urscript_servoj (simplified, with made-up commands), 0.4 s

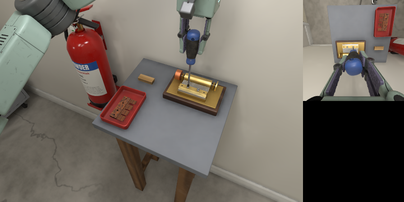R joints 15 109 75 72 76 110 112, 563 -459 224, -1 0 -100, 41 91 -1, 32. Torso joints 616. Base. Camera 116 -397 547, 62 8 -78, 7 -100 -5
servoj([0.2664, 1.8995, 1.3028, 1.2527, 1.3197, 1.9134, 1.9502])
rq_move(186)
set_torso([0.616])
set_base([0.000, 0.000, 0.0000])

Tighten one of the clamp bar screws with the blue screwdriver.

servoj([0.2735, 1.9258, 1.3238, 1.2350, 1.3016, 1.9112, 2.0653])
rq_move(205)
